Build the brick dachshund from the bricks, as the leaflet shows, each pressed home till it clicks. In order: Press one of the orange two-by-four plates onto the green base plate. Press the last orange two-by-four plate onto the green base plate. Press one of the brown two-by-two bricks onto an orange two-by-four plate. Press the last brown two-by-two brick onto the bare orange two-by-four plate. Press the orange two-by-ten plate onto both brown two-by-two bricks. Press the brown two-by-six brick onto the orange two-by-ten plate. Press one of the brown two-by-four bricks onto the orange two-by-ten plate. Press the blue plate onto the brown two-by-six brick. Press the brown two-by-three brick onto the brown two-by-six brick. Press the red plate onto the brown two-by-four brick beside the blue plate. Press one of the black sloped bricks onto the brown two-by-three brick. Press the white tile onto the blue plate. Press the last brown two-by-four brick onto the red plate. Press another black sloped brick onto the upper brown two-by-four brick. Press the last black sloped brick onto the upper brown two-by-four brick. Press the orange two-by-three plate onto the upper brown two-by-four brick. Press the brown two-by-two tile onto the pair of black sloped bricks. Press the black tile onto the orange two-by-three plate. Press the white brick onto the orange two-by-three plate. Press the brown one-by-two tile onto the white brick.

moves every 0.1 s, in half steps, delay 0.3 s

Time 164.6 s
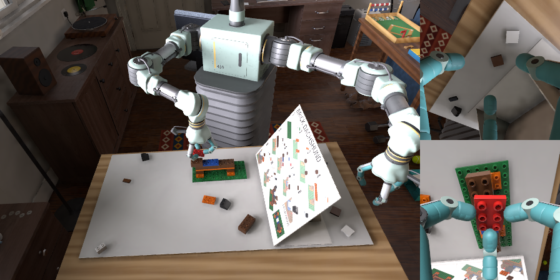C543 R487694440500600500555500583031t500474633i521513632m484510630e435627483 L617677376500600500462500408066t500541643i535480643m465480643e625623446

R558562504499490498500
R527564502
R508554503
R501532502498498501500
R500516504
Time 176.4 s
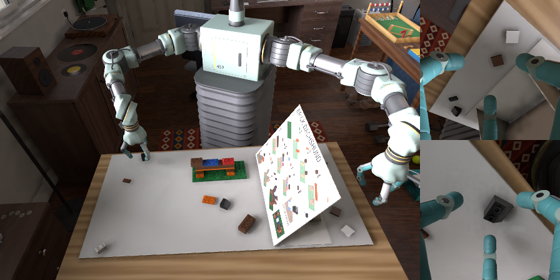C543 R412716461500600500595500530070t500457645i537521645m463521645e390639526 L617677376500600500462500408066t500541643i535480643m465480643e625623446

hold
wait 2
Ri494497503m506497503
hold
Ri494497502m506497502
Ri494496502m506496502
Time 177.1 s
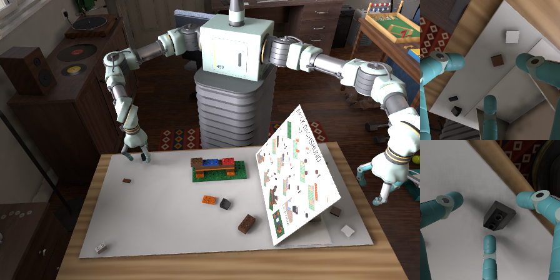C543 R412718461500600500595500530069t500457645i537521645m463521646e390641526 L617677376500600500462500408066t500541643i535480643m465480643e625623446

Ri494496502m507496502
Ri493496501m508495501
Ri491495500m510494499
Ri490494499m511494498
Ri489494498m511494497
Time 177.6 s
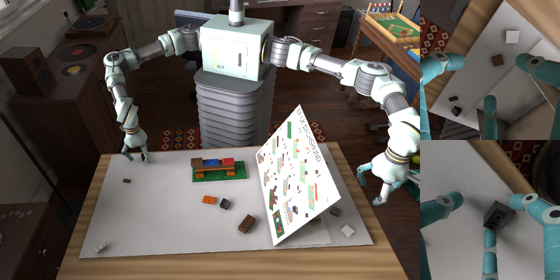C543 R412718461500600500595500530055t500457645i528516650m473516650e390641526 L617677376500600500462500408066t500541643i535480643m465480643e625623446

Ri488494497m512495497
Ri488496497m512496497
Ri489498497m512498497
hold
hold
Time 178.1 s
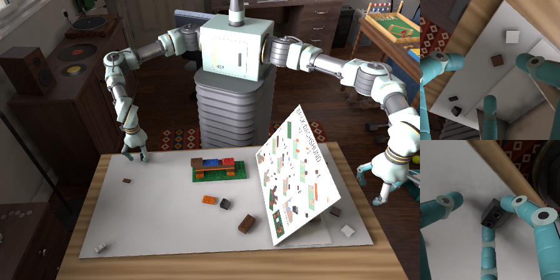C543 R412717461500600500595500530044t500457645i522509650m479509650e390641526 L617677376500600500462500408066t500541643i535480643m465480643e625623446

R504478500500502500500
R514454496500504500500
R544434486499506498500
R578434474499510498500
R610440462500512500500
R628448454500516500500
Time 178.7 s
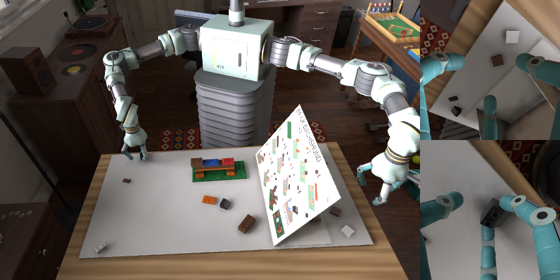C543 R413713460500600500596500529044t500457645i522509650m479509650e390638525 L617677376500600500462500408066t500541643i535480643m465480643e625623446

R636452451500518500500
R638456452500520500500
R636456453500520500500
R635458454500518500500
R625462458499516498500
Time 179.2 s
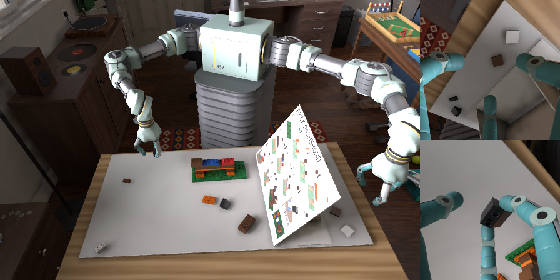C543 R439700450500600500598500518044t500457645i522509650m479509650e401633509 L617678375500600500462500408066t500541643i535480643m465480643e625623446

R614468461499514498500
R595478468499512498500
R578490474
R550508485500504500500
R527520493
